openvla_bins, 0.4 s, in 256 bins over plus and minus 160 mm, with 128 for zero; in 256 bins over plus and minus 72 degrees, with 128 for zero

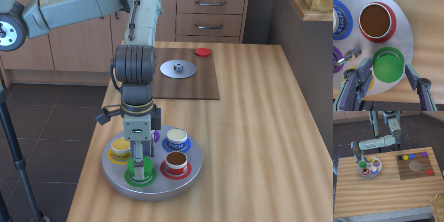R -59 111 842, -1 81 59, 2 59 -81, 63. Camera 659, 1 -81 -59

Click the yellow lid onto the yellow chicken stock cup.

128 103 114 128 132 131 143
